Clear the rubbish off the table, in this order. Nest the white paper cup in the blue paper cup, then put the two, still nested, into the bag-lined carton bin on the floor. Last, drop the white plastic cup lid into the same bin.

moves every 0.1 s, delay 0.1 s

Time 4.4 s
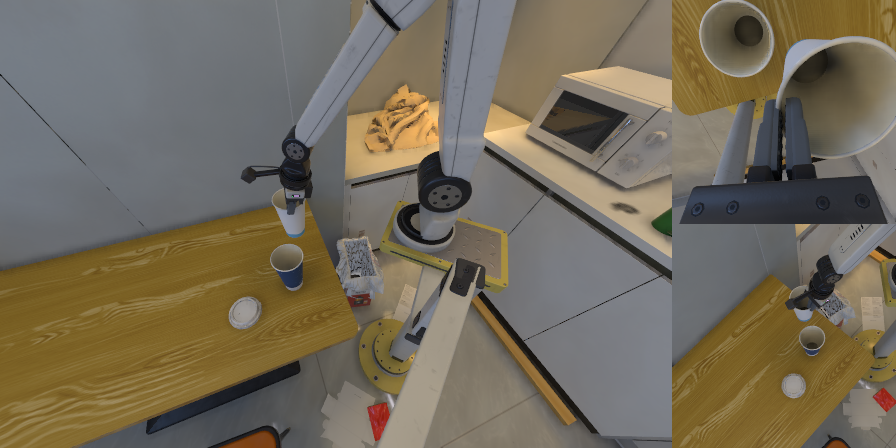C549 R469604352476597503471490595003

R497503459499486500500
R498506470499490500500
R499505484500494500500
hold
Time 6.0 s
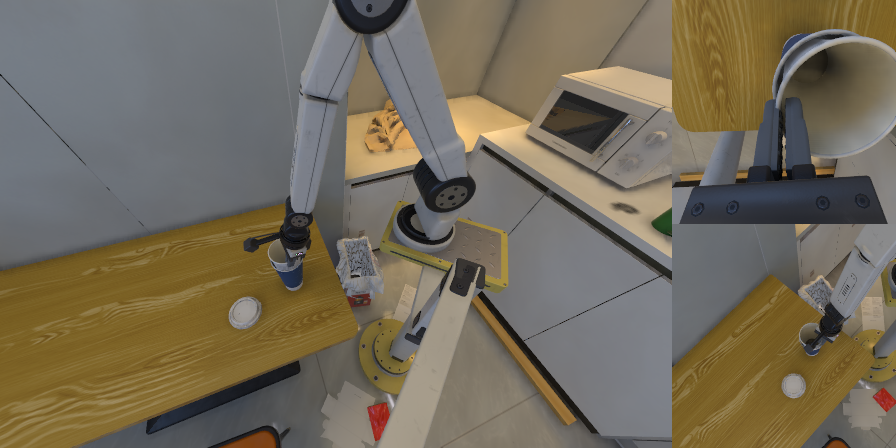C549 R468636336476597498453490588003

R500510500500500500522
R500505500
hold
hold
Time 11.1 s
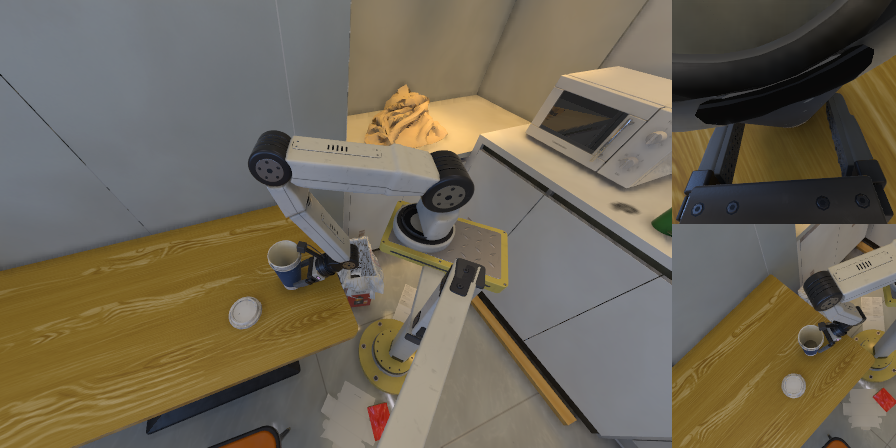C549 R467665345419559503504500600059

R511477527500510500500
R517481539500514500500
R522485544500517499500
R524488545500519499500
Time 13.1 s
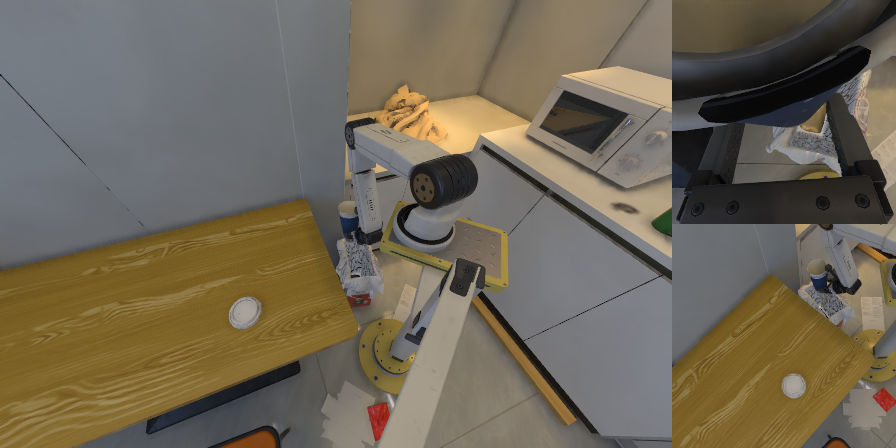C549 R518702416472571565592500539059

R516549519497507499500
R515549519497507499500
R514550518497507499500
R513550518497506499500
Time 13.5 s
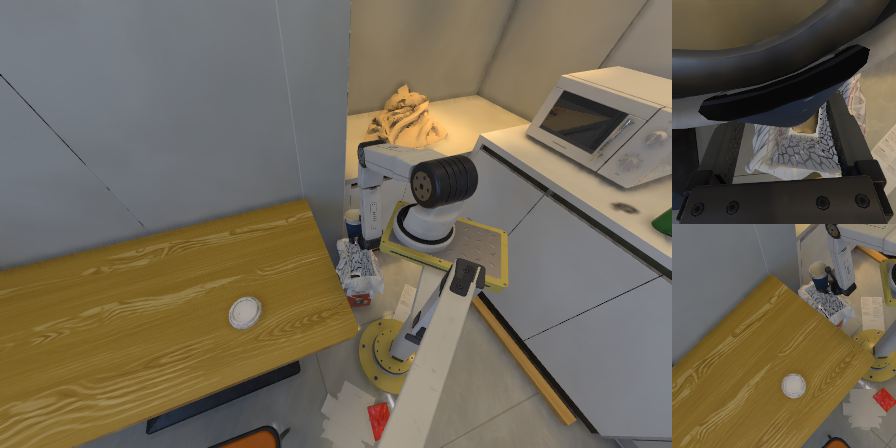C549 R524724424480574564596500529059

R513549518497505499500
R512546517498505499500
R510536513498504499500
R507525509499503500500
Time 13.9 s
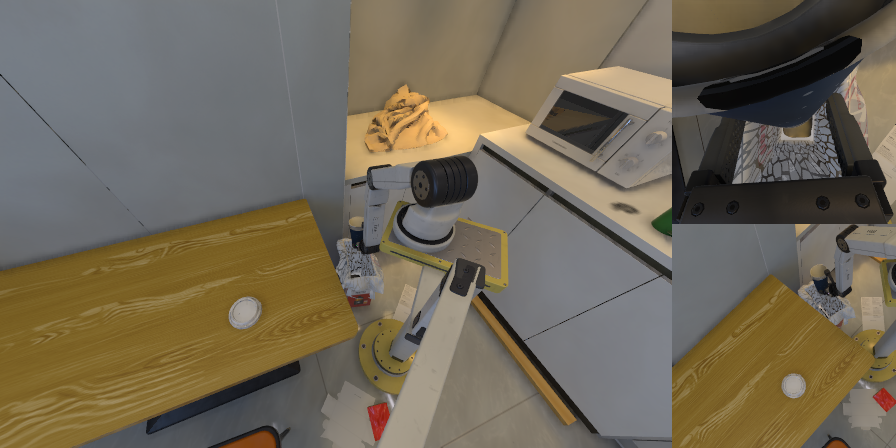C549 R529743431485576563597500523059

R503513505500502500500
hold
hold
hold
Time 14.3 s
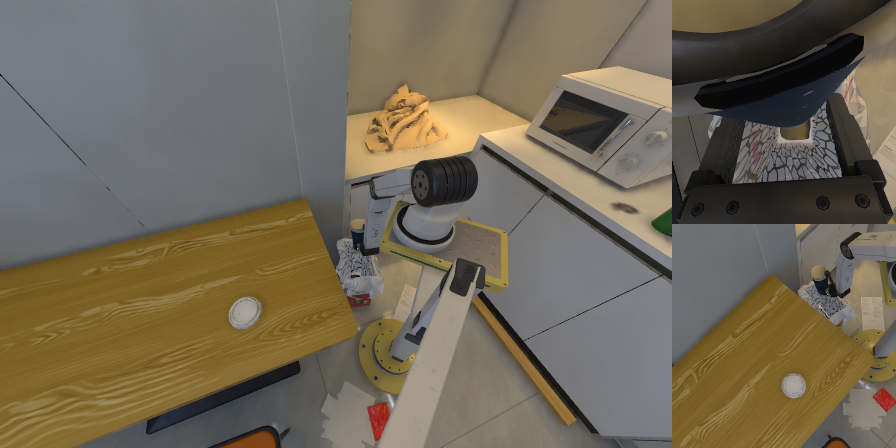C549 R530746432487576563598500521059

R500500500500500500510
hold
hold
hold
hold
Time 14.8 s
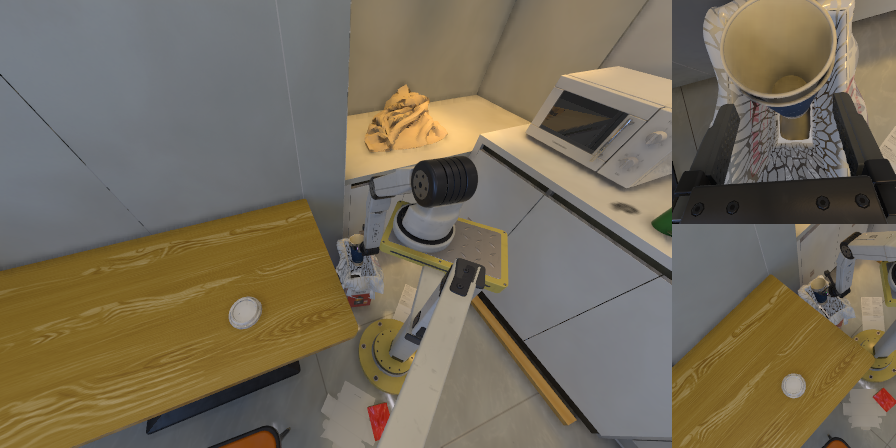C549 R530746432487576563598500521068

hold
hold
hold
hold
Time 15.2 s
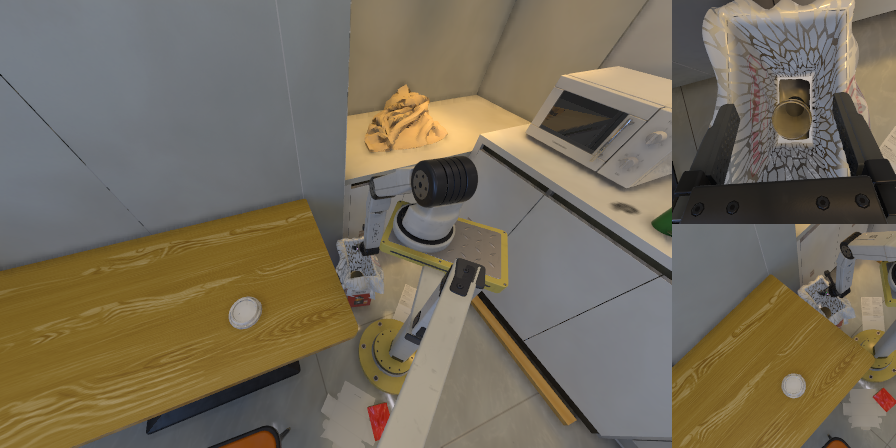C549 R530746432487576563598500521068

hold
hold
hold
hold
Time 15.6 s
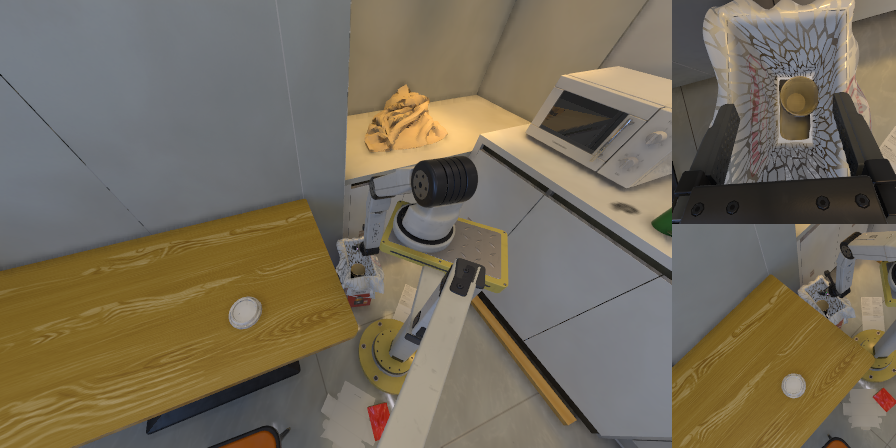C549 R530746432487576563598500521068

hold
hold
hold
hold
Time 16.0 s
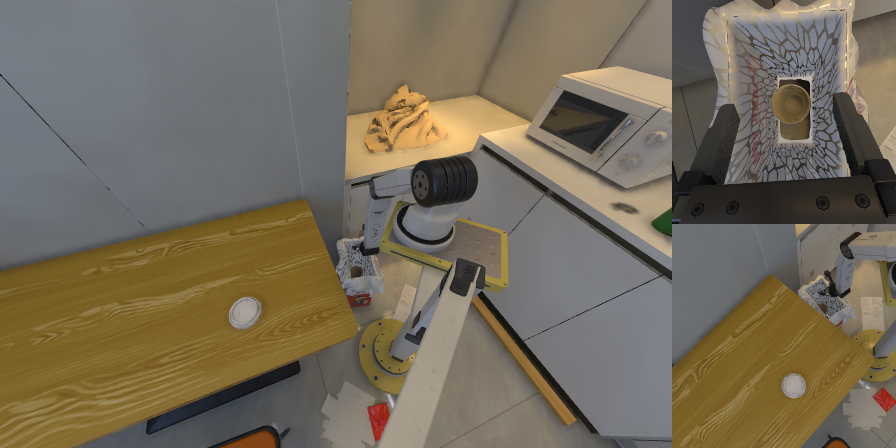C549 R530746432487576563598500521068

hold
hold
hold
hold
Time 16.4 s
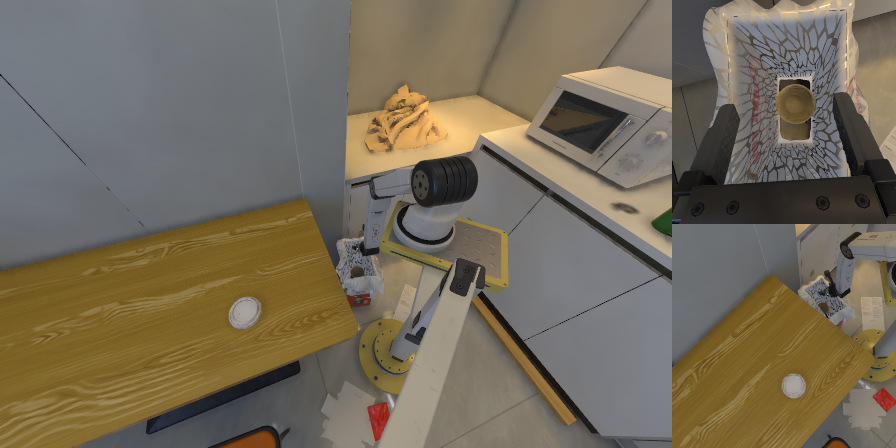C549 R530746432487576563598500521068

hold
hold
hold
hold
R499486499
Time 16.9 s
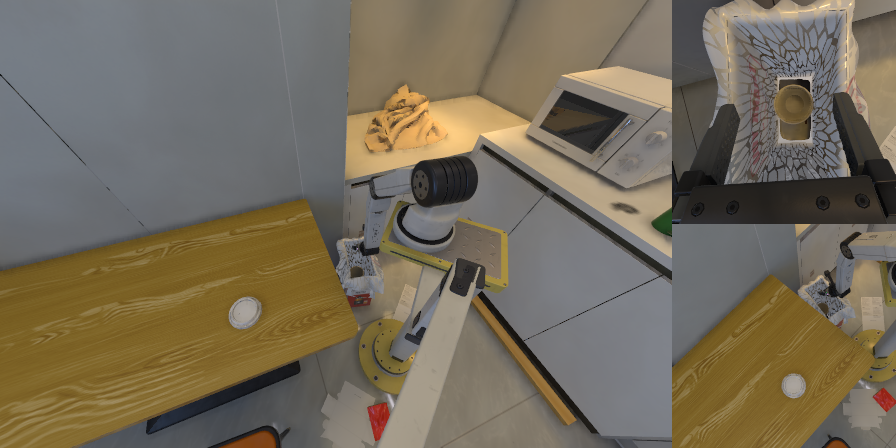C549 R530746432487576563598500521068

R498472497499498499500
R494463493498495498500
R489459487498493497500
R485455481497490496500
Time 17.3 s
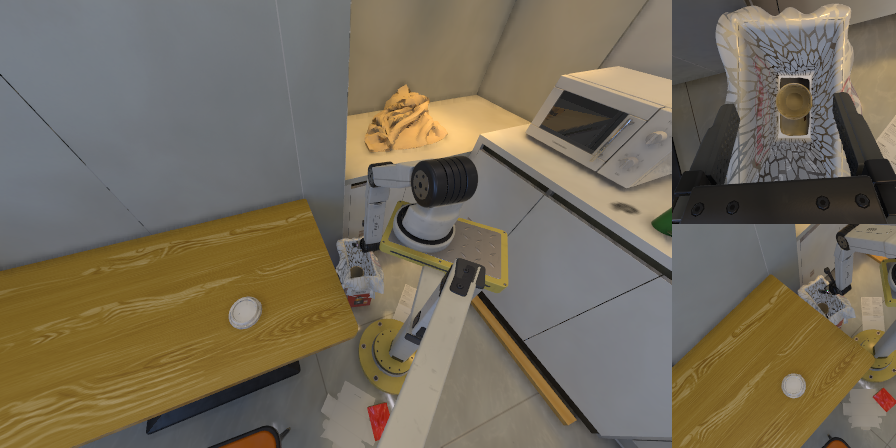C549 R528734430485578561597498525068

R483454477496488495500
R482454476496486495500
R481455476496485495500
R480455476496484494500
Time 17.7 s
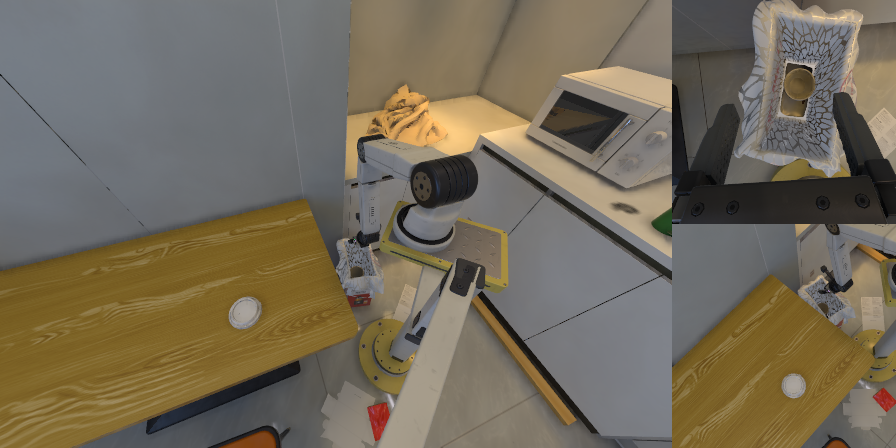C549 R521715420481582554590494543068

R479455476496484494500
R478457477496483494500
R477459478496482494500
R477461478497482494500
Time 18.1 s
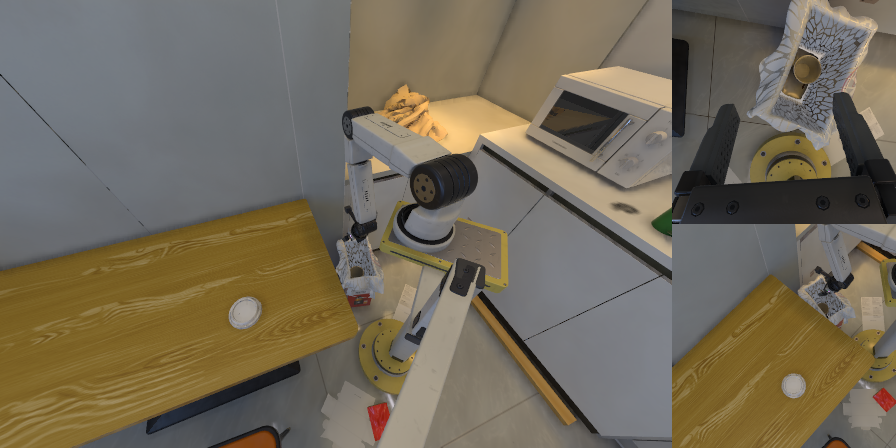C549 R512696410477587543577489563068

R477464479497482494500
R476468480497482494500
R475471481497482495500
R475473482497482495500
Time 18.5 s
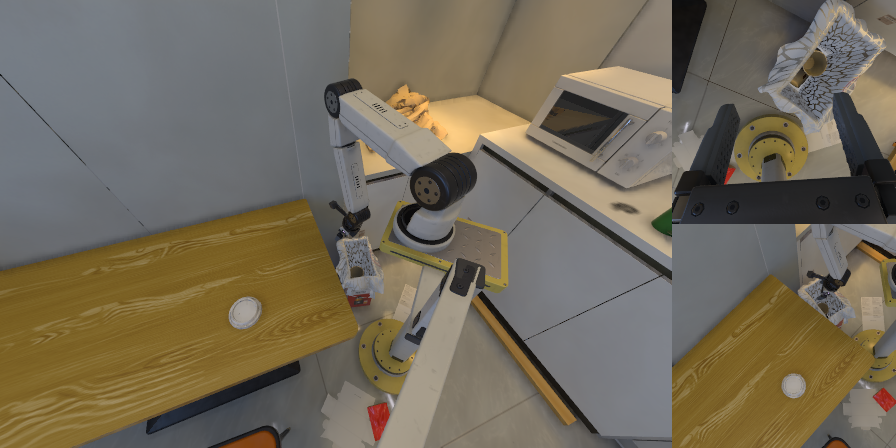C549 R502681401474591533556486582068

R474475482497482494500
R473478481497483494500
R472481481498483495500
R471483480498482495500
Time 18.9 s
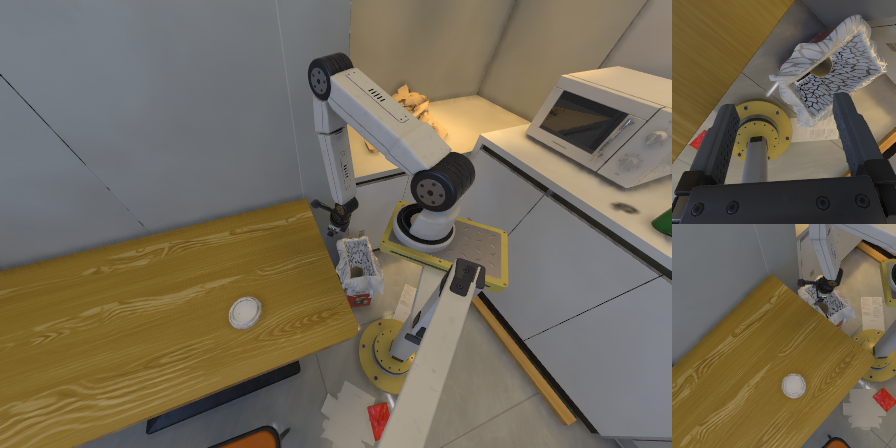C549 R491670393475594522532486594068

R470485480498482495500
R469487479498482495500
R468489477498482495500
R467492475499482495500
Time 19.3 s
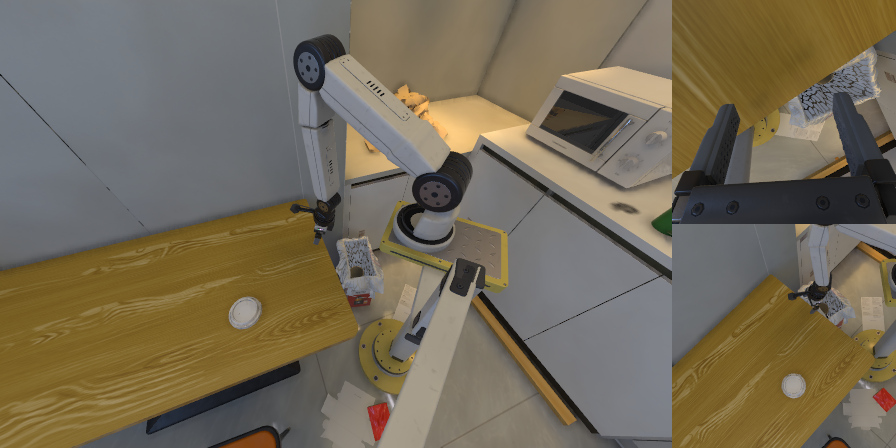C549 R478664384478597514505487599068

R466494474499482495500
R466495471499482495500
R465497469499482495500
R465499466499482496500
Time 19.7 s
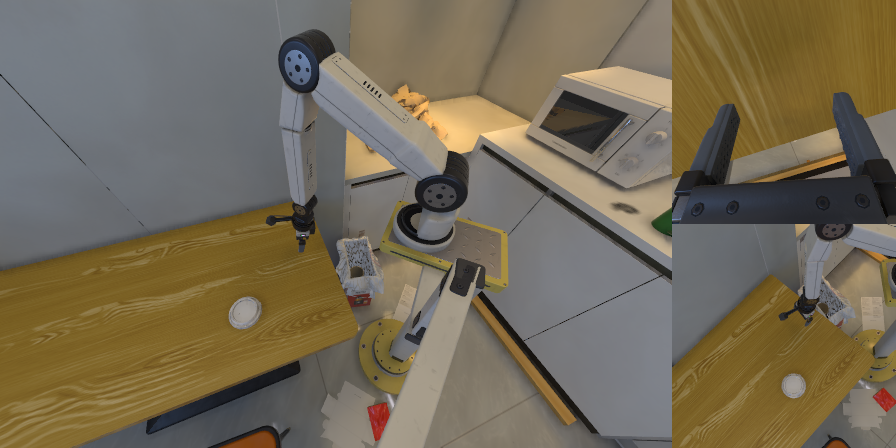C549 R464662372483598507477489597068

R465501464499482496500
R465503461499482495500
R466504458500482495500
R468506456500483496500
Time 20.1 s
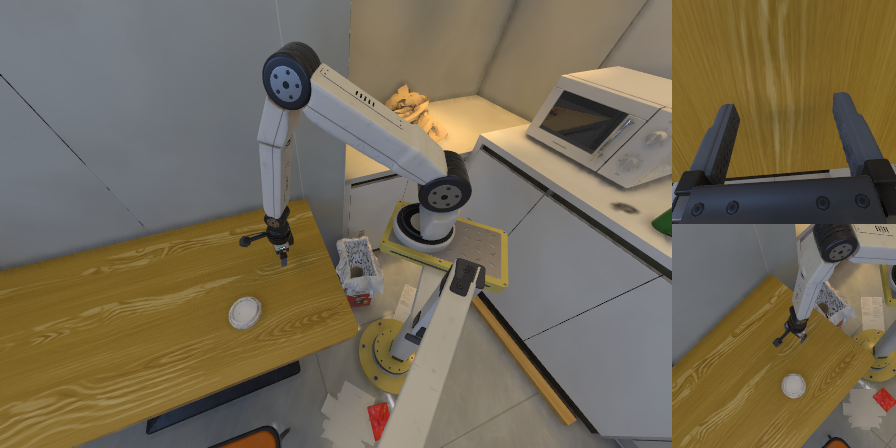C549 R449662356488599502451493587068

R469507455500484496500
R471508454500484496500
R474509453500484496500
R477509453500485497500
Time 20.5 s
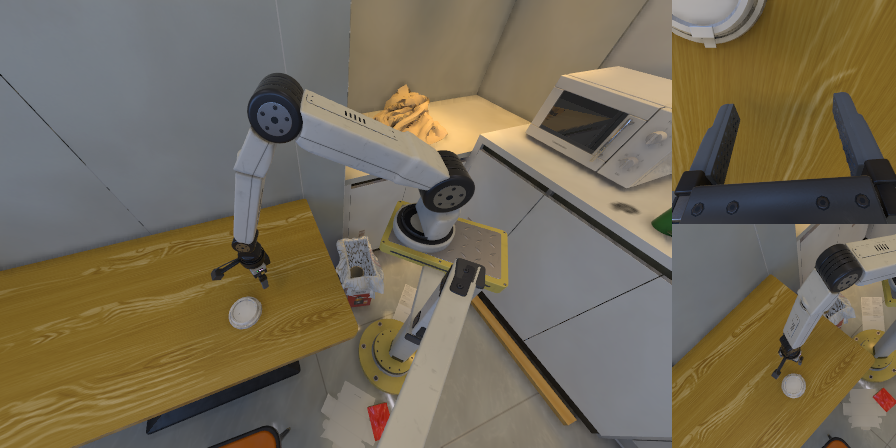C549 R436665337494600500431496573068

R479509454500487497500
R484508462500489497500
R489506471500492498500
R494503484500495499500
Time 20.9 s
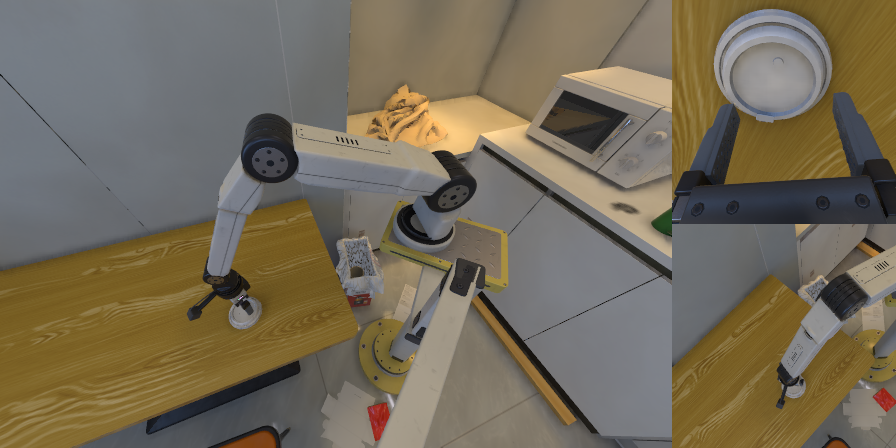C549 R428669319499600500419499559068

R498501494
hold
hold
R493502490
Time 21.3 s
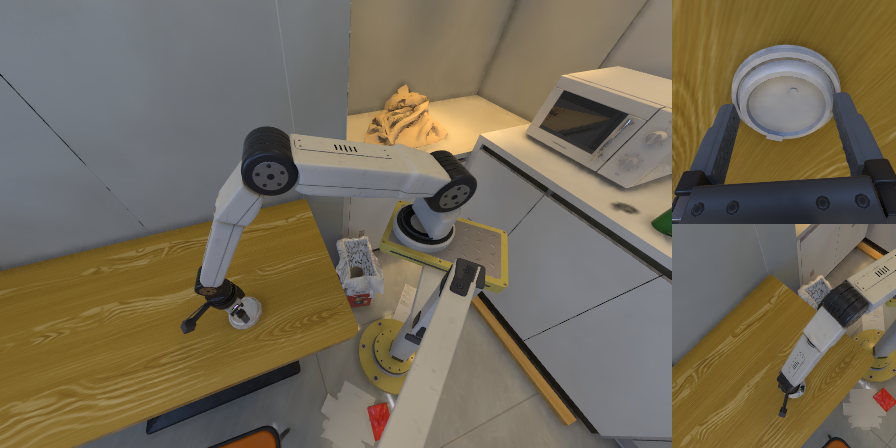C549 R427670316500600500417500556068

R486505480
R487512480
R492518487
R499516498
